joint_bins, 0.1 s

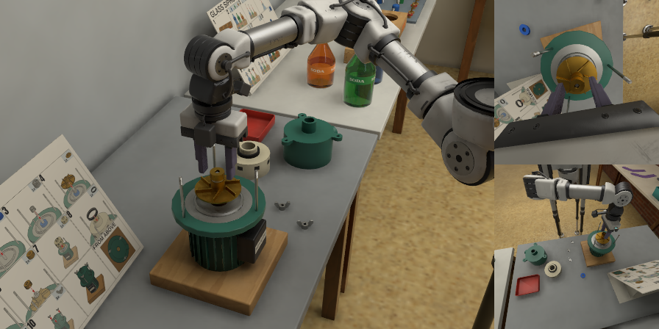R joints 38 111 -82 105 -68 93 159, 684 142 246, -1 -1 -100, -100 1 1, 46. Torso joints 592. Base. Camera 296 899 845, 33 -75 -57, -92 -39 -1

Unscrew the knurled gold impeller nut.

128 128 128 128 128 128 128 107 128 128 128 128
